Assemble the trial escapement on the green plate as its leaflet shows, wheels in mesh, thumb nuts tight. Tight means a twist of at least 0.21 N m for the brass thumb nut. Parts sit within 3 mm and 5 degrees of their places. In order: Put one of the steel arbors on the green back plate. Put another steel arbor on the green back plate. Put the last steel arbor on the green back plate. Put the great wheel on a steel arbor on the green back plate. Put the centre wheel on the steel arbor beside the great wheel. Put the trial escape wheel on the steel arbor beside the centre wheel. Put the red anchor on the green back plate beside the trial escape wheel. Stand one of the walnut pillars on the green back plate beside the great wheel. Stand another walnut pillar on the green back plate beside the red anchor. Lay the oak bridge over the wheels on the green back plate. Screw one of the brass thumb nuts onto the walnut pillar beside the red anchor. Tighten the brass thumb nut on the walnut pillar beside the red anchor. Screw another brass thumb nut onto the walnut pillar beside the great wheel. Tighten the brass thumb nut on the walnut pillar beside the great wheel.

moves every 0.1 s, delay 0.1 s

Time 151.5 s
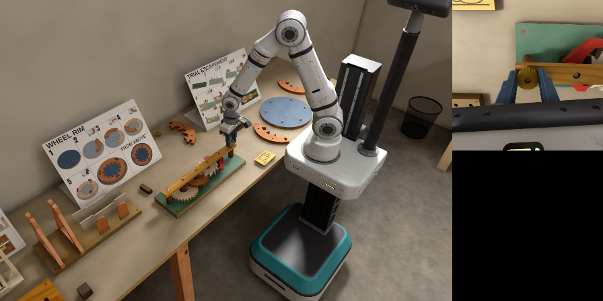C543 R503764542501600499433500425030e551626532

R499500501501558500500
R499500502501558500500
R499500502500557500500
R499500502500557500500
R500500502500557499500
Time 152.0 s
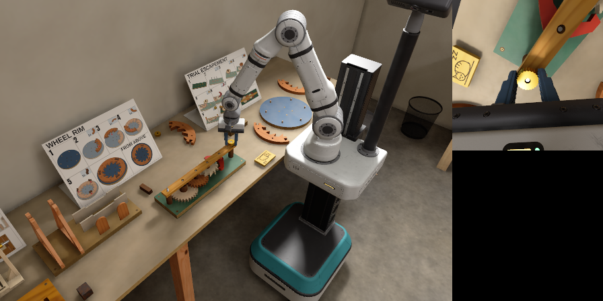C543 R503764542500600499402500518030e551626532

R500500502500557499500
R500500502500557499500
R500500501500557499500
R500500501500557499500
R500500501500554499500
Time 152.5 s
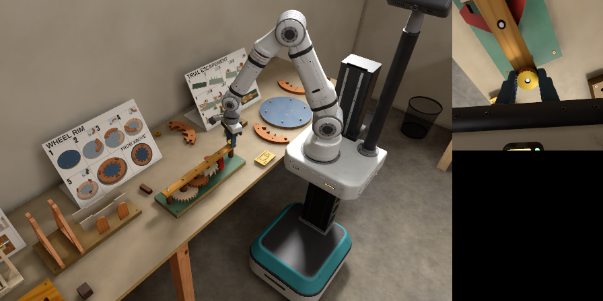C543 R503764542500600499464500593030e551626532

R500500501500535499500
R500500501500514499500
hold
hold
R500500501500498500510
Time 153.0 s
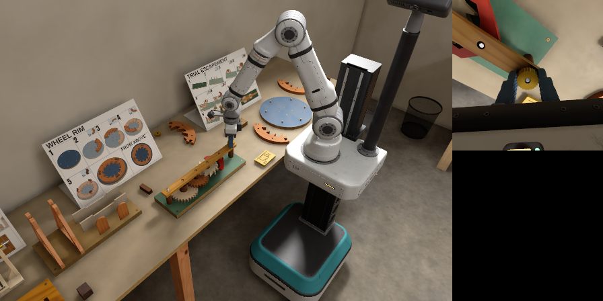C543 R503764542500600500505500600030e550626532

R500500501500492500509
R500500501500474500500
R500500500500455500500
R500500499500444500500
R500500500500442500500
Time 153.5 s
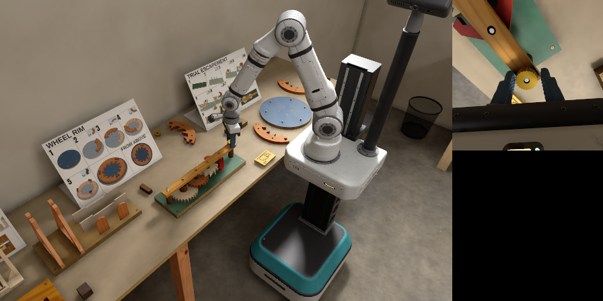C543 R502764543500600500461500592039e550626532

R500500500500443500500
R501499500500443500500
R501499500500443500500
R500500500500443500500
R500500500500443500500
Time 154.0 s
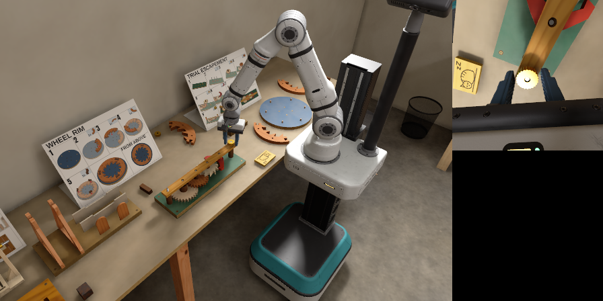C543 R503764543500600500401500515039e551626532

R500500500499442500500
R500500500499442500500
R500500500500443500500
R500500500500443500500
R500500500500443500500
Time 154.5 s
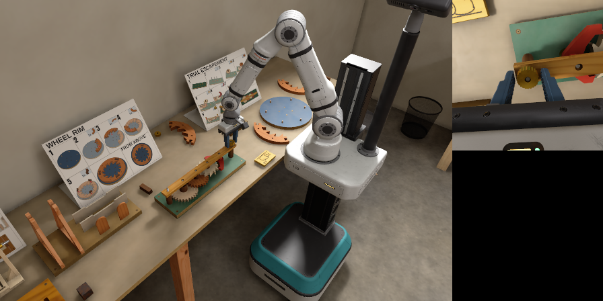C543 R503764543500600500436500423039e550626532

R500500500500443500500
R500500500500443500500
R500499500500442500500
R500500500500442501500
R500500500500443501500
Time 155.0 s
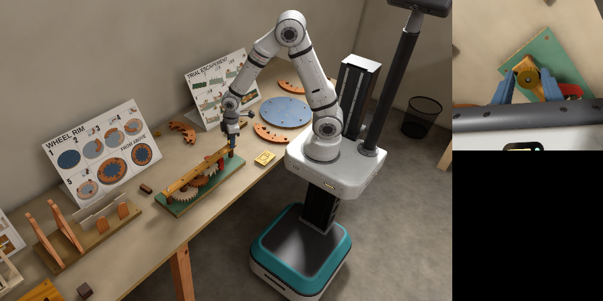C543 R503764543501600500533500405039e550626532

R500500500500443500500
R500499500500443500500
R500500500500443500500
R500500500500443500500
R500500500500442500500
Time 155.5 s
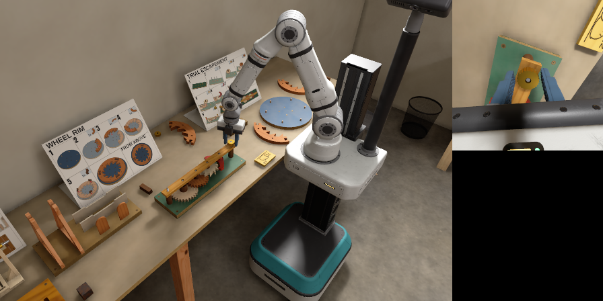C543 R503764543500600500598500478039e551626532

R500500500500442500500
R500500500500447500500
R500500500500466500500
R500500500500486500500
hold
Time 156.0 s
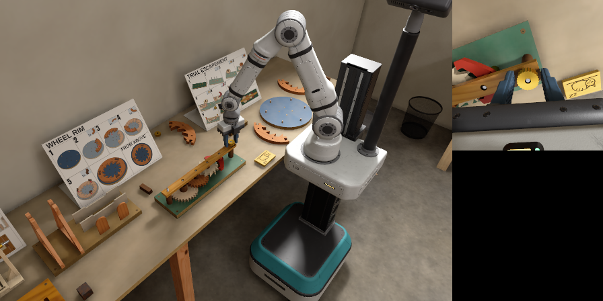C543 R503764543500600500584500555039e550626532

hold
R500499500500503500481
R500499500500508500500
R500500500500525500500
R500500500500544500500
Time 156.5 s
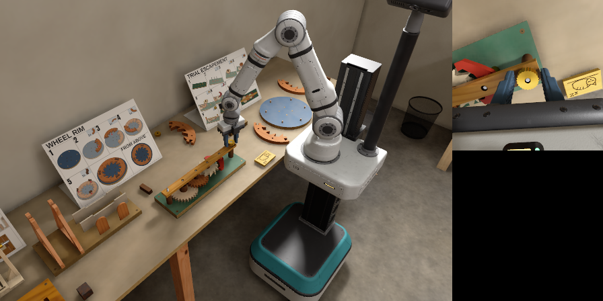C543 R503764543500600500587500550035e550626532

R500500500500555500500
R500500500500557500500
R500500500500557500500
R499500500500557500500
R499500500500558500500
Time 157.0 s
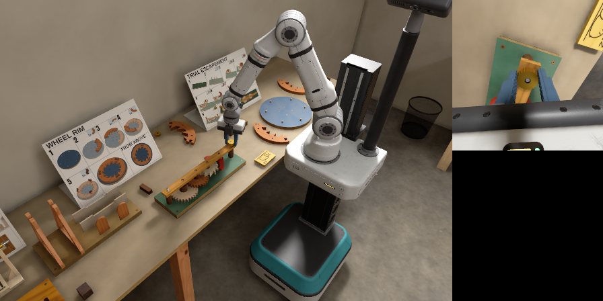C543 R503764543500600500590500457030e551626532

R499500500500558500500
R499500500500557500500
R499500500500557500500
R499500500500557499500
R499500501500557499500
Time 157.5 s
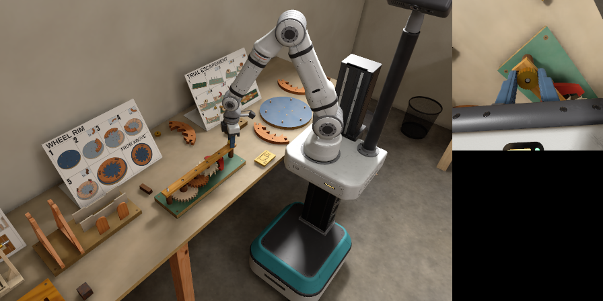C543 R503764542500600500520500402030e551626532

R499500501500557500500
R499500501500557500500
R499500501500557500500
R499500501501558500500
R499500501500558500500
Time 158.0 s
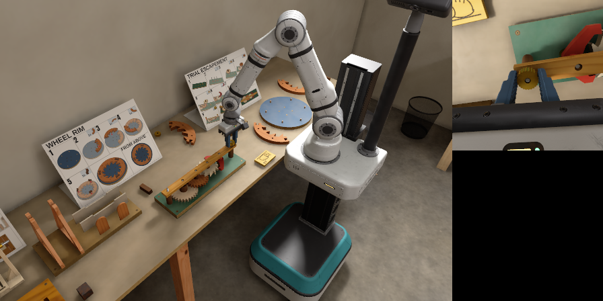C543 R503764542500600499420500440030e550626532

R499500501500557500500
R499500502500557499500
R499500502500557499500
R500500502500557499500
R500500502501557499500
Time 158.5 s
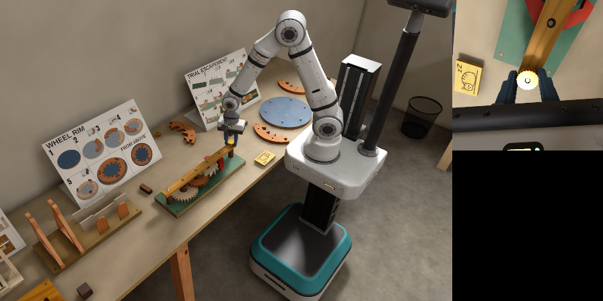C543 R503764542500600499404500527030e550626532

R500500501500557499500
R500500501500557499500
R500500501500557499500
R500500501500554499500
R500500501500535499500
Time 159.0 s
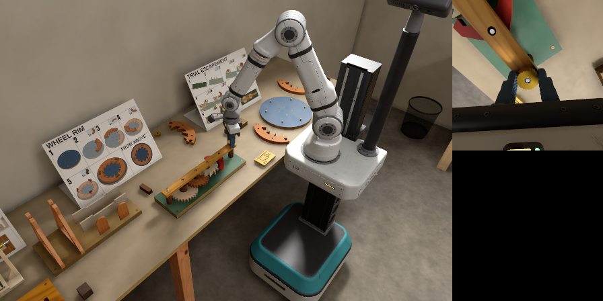C543 R503764542500600500482500598030e550626532

R500500501500514500500
hold
hold
R500500501500497500510
R500500501500492500509
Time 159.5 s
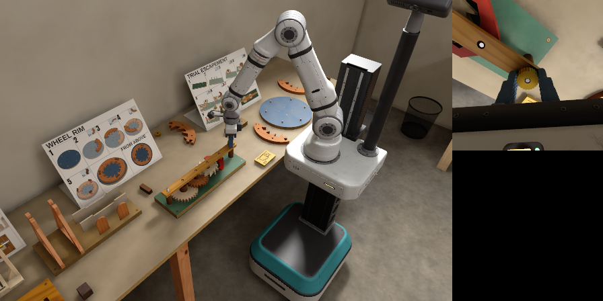C543 R503764542500600500504500600030e550626532

R500500501500474500500
R500500501500455500500
R500500500500444500500
R500500499500443500500
R500500500500443500500
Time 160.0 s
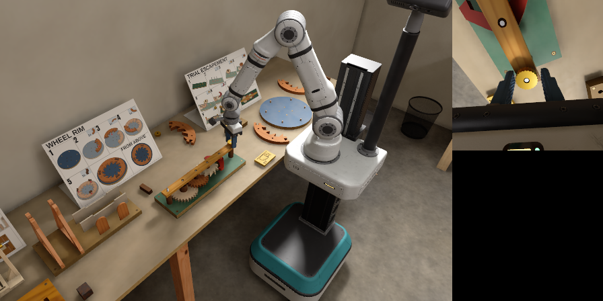C543 R503764543500600500451500587039e550626532

R500500500500443500500
R500500500499443500500
R500500500499443500500
R500500500500443500500
R500500500500442500500
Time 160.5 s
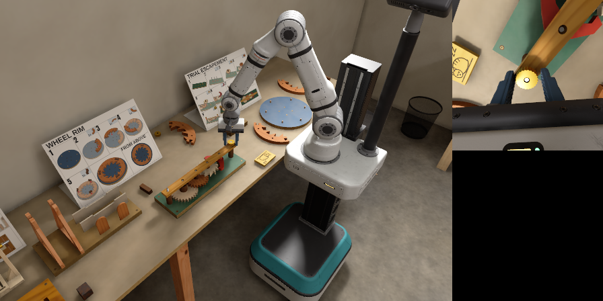C543 R502764543500600499400500494039e550626532

R500499500500442500500
R500499500499443500500
R501500500499443500500
R500500500500443501500
R500500500500443501500
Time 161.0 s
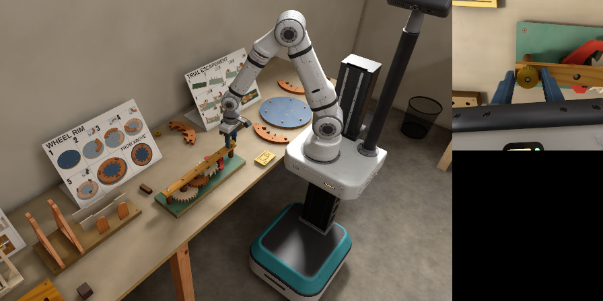C543 R503764543501600499454500411039e550626532

R500500500500443500500
R500500500500443500500
R500500500500443500500
R500500500500443500500
R500500500500442500500
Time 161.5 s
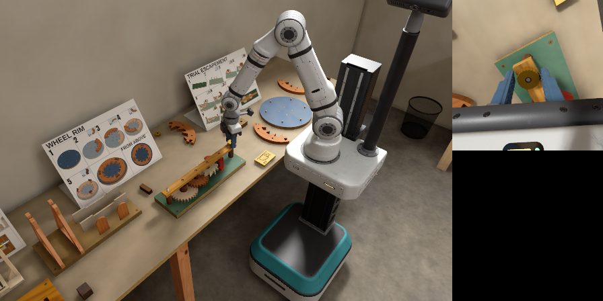C543 R503764543500600500551499414039e550626532

R500500500500442500500
R500499500500443501500
R500499500500443501500
R500500500500443500500
R500500500500443500500
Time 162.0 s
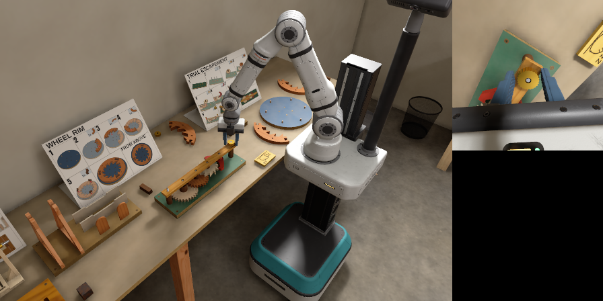C543 R503764543500600500600500499039e550626532

R500500500500447500500
R500500500500466500500
R500500500500486500500
R500500500
hold
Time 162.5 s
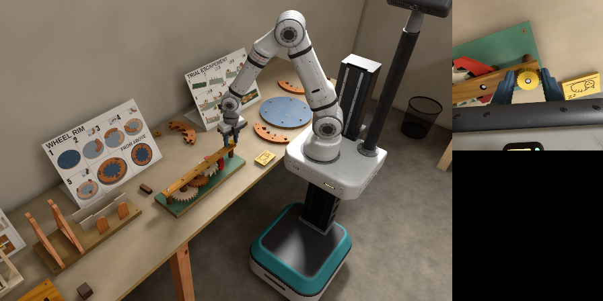C543 R502764543500600500582500557039e550626532

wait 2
R500500500500502500481
R500500500500507500500
R500500500500526500500
R500500500500545500500
R500500500500555500500
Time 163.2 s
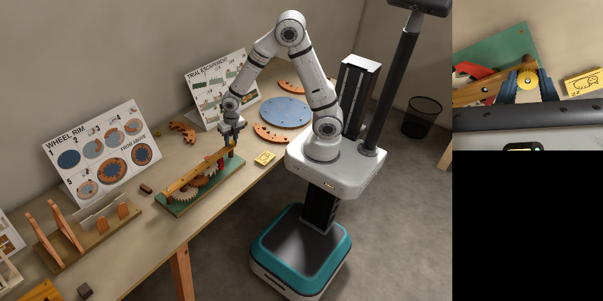C543 R503764543500600500586500550031e550626532

R500500500500557500500
R500500500500557500500
R499500500500557500500
R499500500500557500500
R499500500500557499500
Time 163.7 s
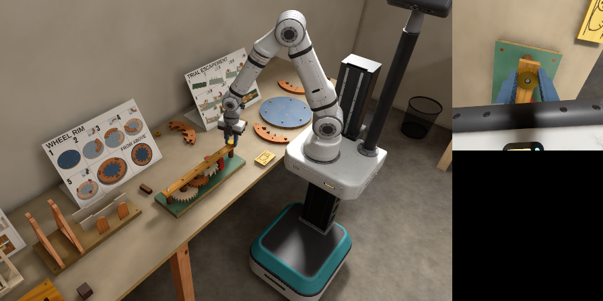C543 R503764543500600500585500448030e550626532

R499500500500557499500
R499500500500557500500
R499500500500558500500
R499500501500558500500
R499500501500557500500
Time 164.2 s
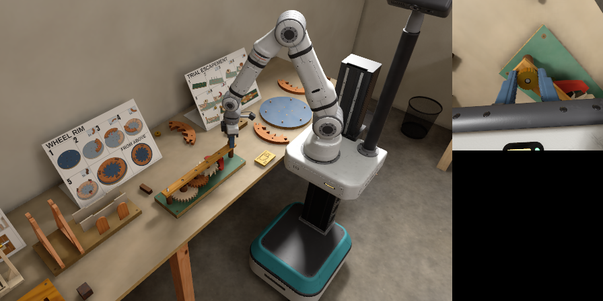C543 R503764542500600500510500401030e550626532

R499500501500557500500
R499500501500557500500
R499500501500557500500
R499500501500557500500
R499500502500557499500
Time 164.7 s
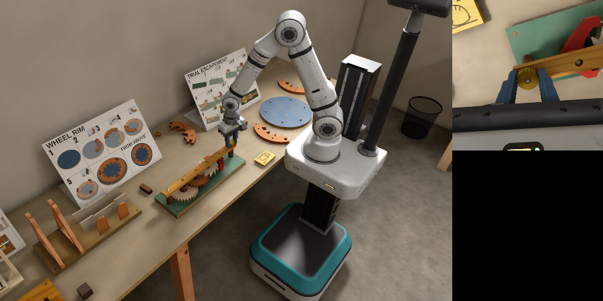C543 R503764542500600500415500448030e550626532

R499500502500557499500
R499500502500558500500
R500500502501558500500
R500500502501557499500
R500500502500557499500
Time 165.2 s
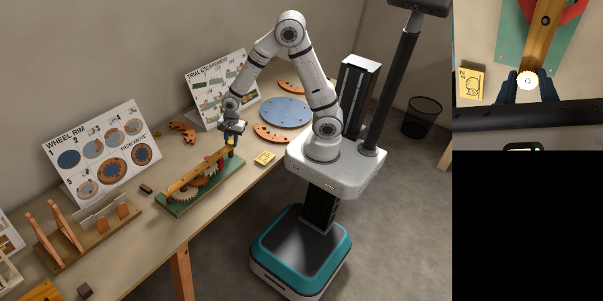C543 R503765542500600499411500546030e550626532

R500500501500557499500
R500500501500557499500
R500500501500553499500
R500500501500535499500
hold
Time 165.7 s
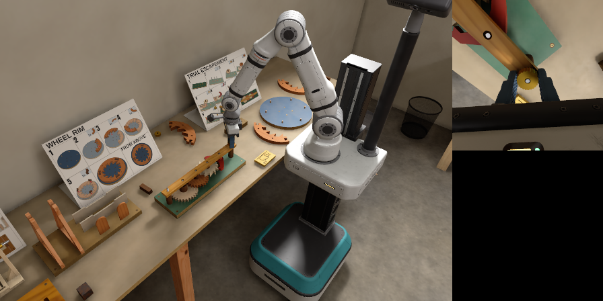C543 R502765542500600500491500600030e550626532

hold
R500500501500500500500
hold
hold
R500500501500497500510
R500500501500492500509
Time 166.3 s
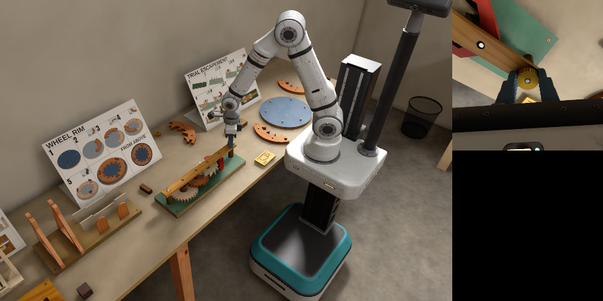C543 R502765542500600500503500600030e550626532

R500500501500474500500
R500500500500455500500
R500500499500445500500
R500500500500443500500
R500499500500443500500
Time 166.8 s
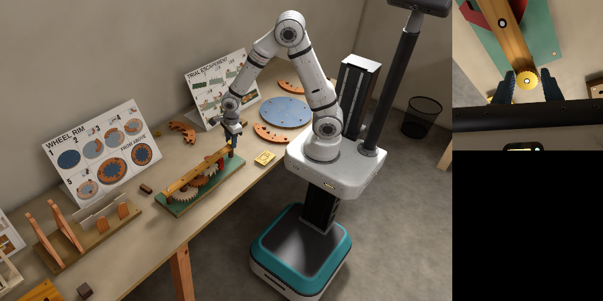C543 R502765543500600500442500582039e550626532

R500499500500443500500
R500500500499443500500
R501500500499443500500
R500500500500443500500
R500500500500442501500
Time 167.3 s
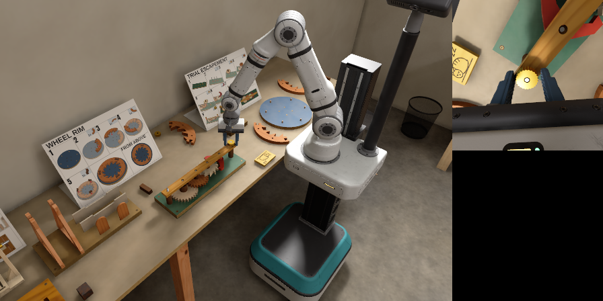C543 R503765543501600499400500494039e550626532

R500500500500442500500
R500500500500443500500
R500500500500443500500
R500500500500443500500
R500500500500443500500
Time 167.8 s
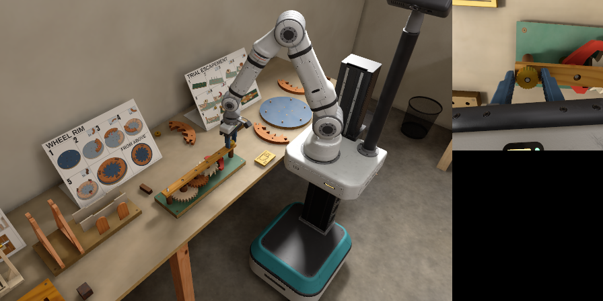C543 R503765543500600500445500417039e550626532

R500500500500443500500
R500500500500443500500
R500499500500443500500
R500499500500443500500
R500500500500443500500
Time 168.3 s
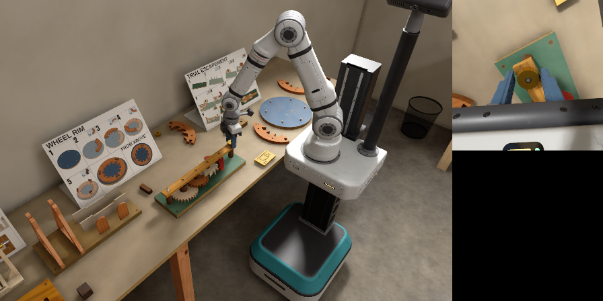C543 R503765543500600500551500414039e550626532

R500500500499443500500
R500500500499443500500
R500500500500443500500
R500500500500442501500
R500500500500442501500
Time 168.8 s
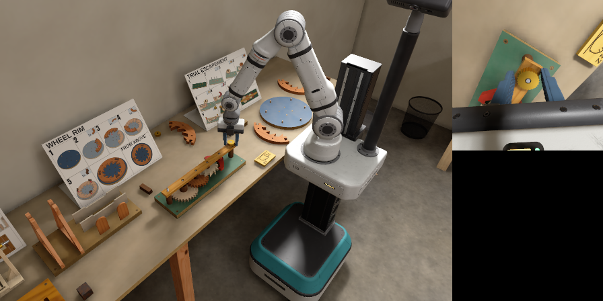C543 R503765543501600500600499499039e550626532

R500500500500447500500
R500500500500466500500
R500500500500486500500
hold
hold
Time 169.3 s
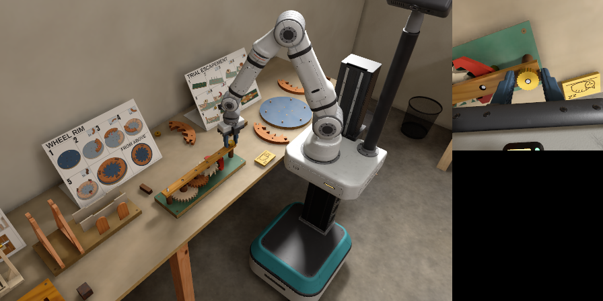C543 R503765543500600500582500557039e550626532

R500499500500503500481
R500499500500508500500
R500500500500526500500
R500500500500545500500
R500500500500555500500
